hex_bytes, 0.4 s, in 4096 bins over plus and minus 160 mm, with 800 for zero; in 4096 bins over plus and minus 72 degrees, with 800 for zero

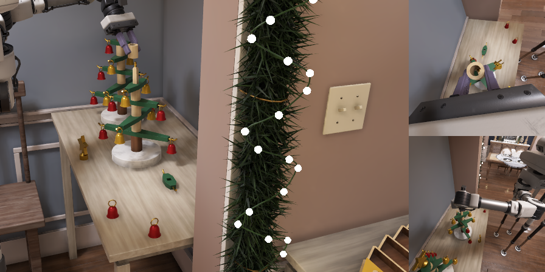R -220 408 1581, 47 78 -42, -66 0 -75, 31. Base. Camera 800, 2 41 91, 100 -4 0

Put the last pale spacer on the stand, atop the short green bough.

7A77FE92E800800800FFC800800800
